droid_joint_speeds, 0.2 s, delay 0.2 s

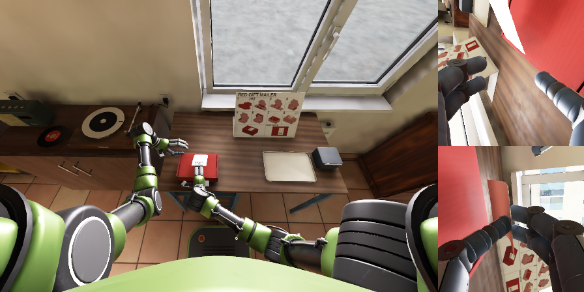R joints -60 -4 95 -33 -70 61, 465 104 147, 98 8 -20, 20 0 98, 0, tips 0 -7 144, 12 5 146, -12 5 146. L joints 17 18 77 21 -103 -97, 558 199 146, 4 -88 -47, -13 46 -88, 50, tips 0 34 145, 12 -33 147, -12 -33 146. Torso joints 686. Base. Head 0 58. Camera 102 2 917, 53 0 -85, 0 -100 0

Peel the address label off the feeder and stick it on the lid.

[0.02, 0.00, -0.01, 0.00, 0.02, -0.01, 1.00, 0.000, 0.000, 0.000, 0.000, 0.000, 0.000, 0.000, 0.000, 0.000, 0.00, 0.00, 0.00, 0.00, 0.00, 0.00, 0.61, 0.000, 0.000, 0.000, 0.000, 0.000, 0.000, 0.000, 0.000, 0.000, 0.000, 0.000, 0.000, 0.00, 0.00, 0.00]
